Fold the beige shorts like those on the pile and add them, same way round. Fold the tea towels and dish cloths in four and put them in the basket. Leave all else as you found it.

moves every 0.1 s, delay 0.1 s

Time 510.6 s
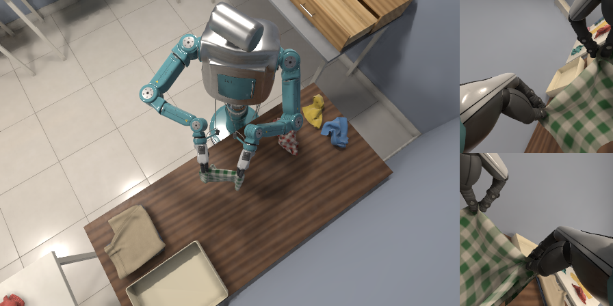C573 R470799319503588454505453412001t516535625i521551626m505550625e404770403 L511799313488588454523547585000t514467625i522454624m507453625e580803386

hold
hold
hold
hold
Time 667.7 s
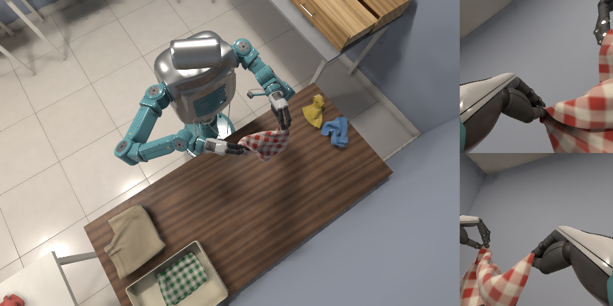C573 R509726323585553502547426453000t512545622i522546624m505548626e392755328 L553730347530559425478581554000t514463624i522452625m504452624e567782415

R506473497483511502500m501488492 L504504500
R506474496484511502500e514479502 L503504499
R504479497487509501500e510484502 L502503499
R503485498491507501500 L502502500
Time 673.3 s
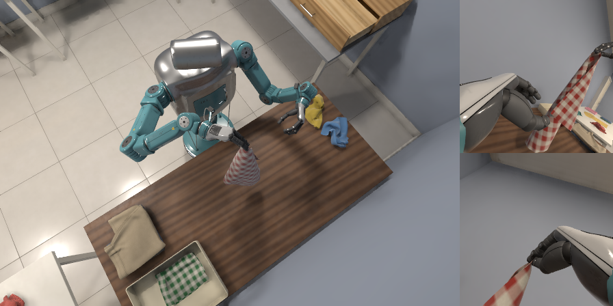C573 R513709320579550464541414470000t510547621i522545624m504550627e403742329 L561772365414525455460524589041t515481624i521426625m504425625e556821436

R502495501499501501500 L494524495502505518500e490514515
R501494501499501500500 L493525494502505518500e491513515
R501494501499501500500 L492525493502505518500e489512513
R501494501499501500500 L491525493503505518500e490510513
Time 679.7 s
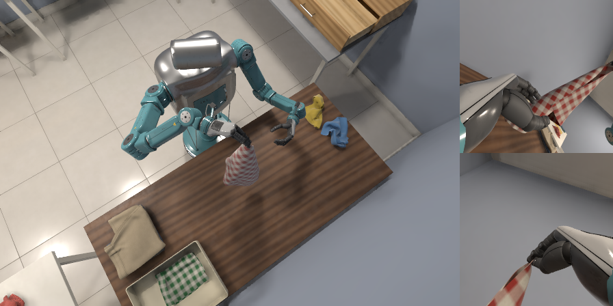C573 R514704321578550462541414471000t510547621i522545624m504550627e406739330 L555790360407483468467500594041t515481624i521426625m504425625e548831447

hold
hold
hold
hold
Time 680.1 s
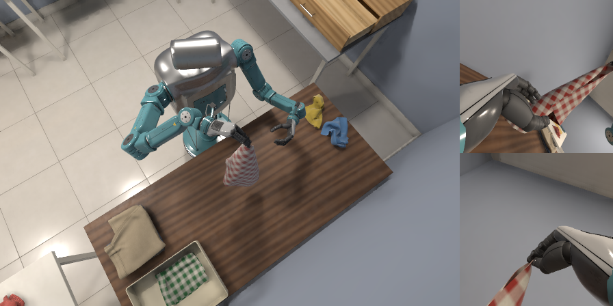C573 R514704321578550462541414471000t510547621i522545624m504550627e406739330 L555790360407483468467500594041t515481624i521426625m504425625e548831447

R499500500499496500500 L498501497500502502500
R499500499499492500500 L495502493500504504500
R498501498500488500500 L493504489499505505500e501497493
R498501498501485500500 L492505488499506506500e504496494
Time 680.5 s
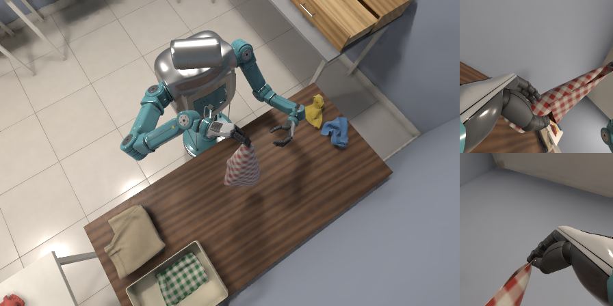C573 R514704321580549467543413475000t510547621i522545624m504550627e404740329 L554790359406480471471500596041t515481624i521426625m504425625e547831446

R499501499500484500500 L492505487500507506500e503495491
R499500499500484500500 L492504487500507506500e503495490
R498500499500484500500 L491504487499507506500e505494491
R498499498500484500500 L492505487499507506500e506493491
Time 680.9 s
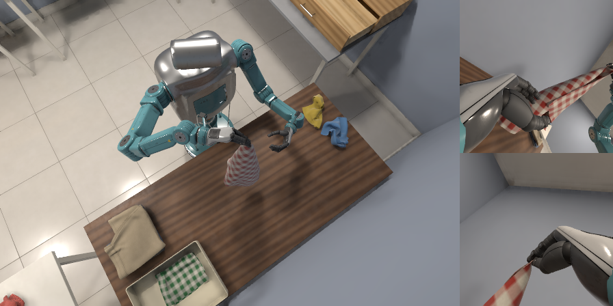C573 R514705322586550487548414485000t510547621i522545624m504550627e401742329 L550792354406471481481498598041t515481624i521426625m504425625e549829442

R499499498500484500500 L491505487500507507500e505493490
R500499500500484500500 L491505487500507507500e504492489
R500501500500483500500 L491505487499507506500e504492487
R500500500500483500500 L492504487499507506500e500492484
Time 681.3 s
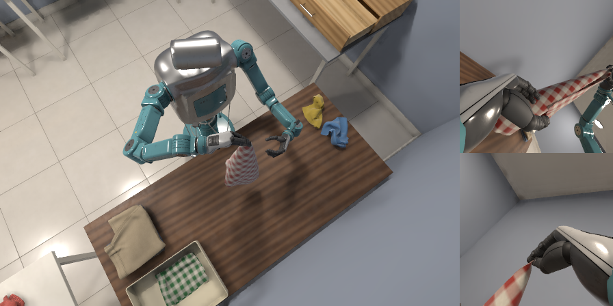C573 R513704322586550506550414496000t510548621i521544623m504551628e404747327 L546794348408462492492498600041t515481624i521426625m504425625e551826438

R501502498500484500500 L492505487500507506500
R501500499500484499500 L491505487500507506500
R499500500500484500500 L490505487499507506500
R499500500500484500500i498487492 L491504487499507506500
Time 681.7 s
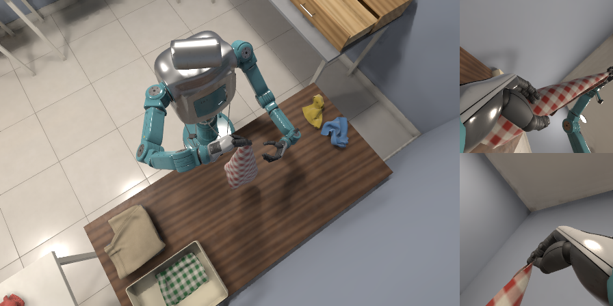C573 R513704322583549527549413508000t510548621i520540622m504552628e415753325 L543795343412453502502499600041t515481624i521426625m504425625e550822430

R500500499500487500500 L493503489500506505500
R501500499500491500500 L495502492500504504500
R500499501500495500500 L497501496
R500500501
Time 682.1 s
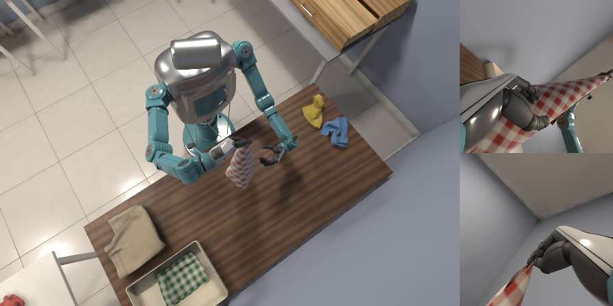C573 R513704322577549540547413516000t510548621i520539621m504552628e424752326 L541796340415448508510500600041t515481624i521426625m504425625e548818422

hold
hold
hold
hold
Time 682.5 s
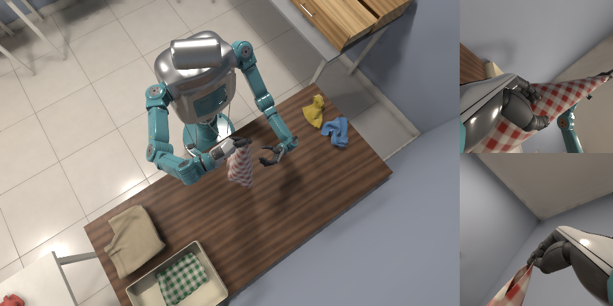C573 R513705323577549541547413516000t510548621i520539621m504552628e425752326 L540796339415447509510500599041t515481624i521426625m504425625e548817422

hold
hold
hold
hold
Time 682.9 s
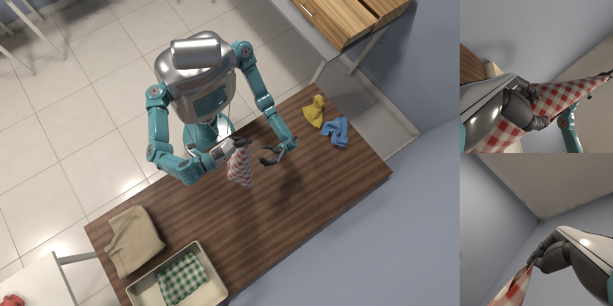C573 R513705323577549541547413516000t510548621i520539621m504552628e425752326 L540796339415447508510500600041t515481624i521426625m504425625e548817422

hold
hold
hold
hold
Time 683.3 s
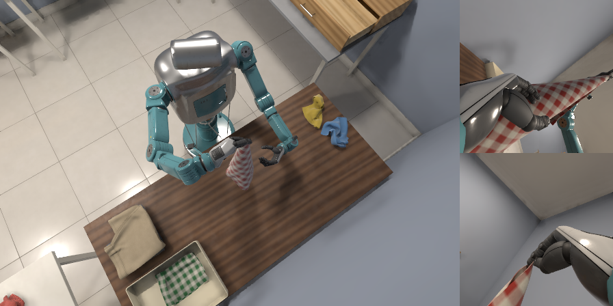C573 R513705323577549541547413516000t510548621i520539621m504552628e425752326 L540796339415447508510500600041t515481624i521426625m504425625e548817422

hold
hold
hold
hold
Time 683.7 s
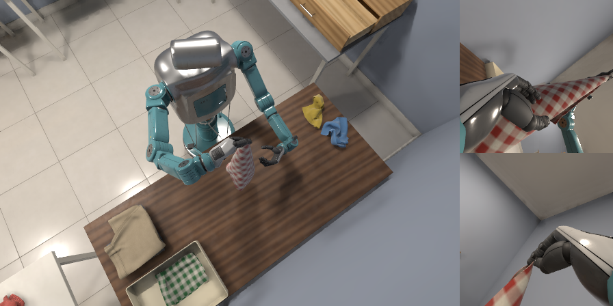C573 R513705323577549541547413516000t510548621i520539621m504552628e425752326 L540796339415447508510500600041t515481624i521426625m504425625e548817422

hold
hold
hold
hold
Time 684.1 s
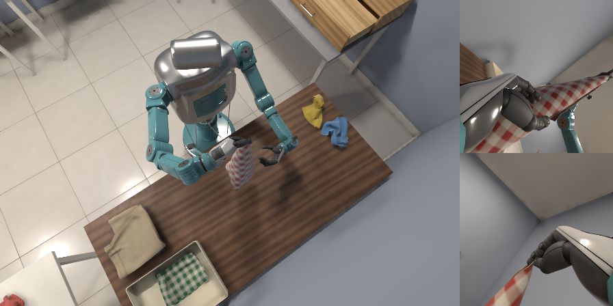C573 R513705323577549541547413516000t510548621i520539621m504552628e425752326 L540796339415447508510500600041t515481624i521426625m504425625e548817422

hold
hold
hold
hold
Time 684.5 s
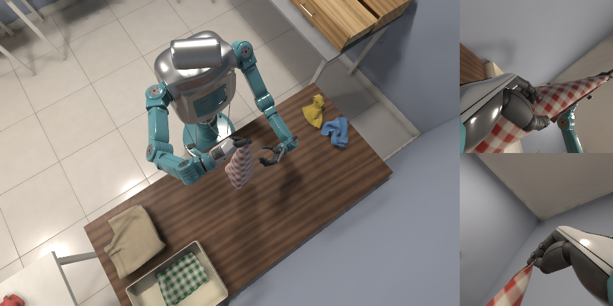C573 R513705323577549541547413516000t510548621i520539621m504552628e425752326 L540796339415447508510500600041t515481624i521426625m504425625e548817422

hold
hold
hold
hold
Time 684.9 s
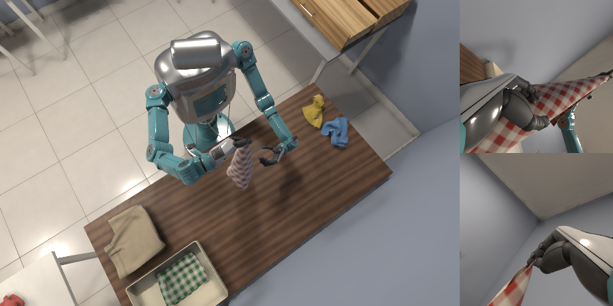C573 R513705323577549541547413516000t510548621i520539621m504552628e425752326 L540796339415447508510500600041t515481624i521426625m504425625e548817422

hold
hold
hold
hold
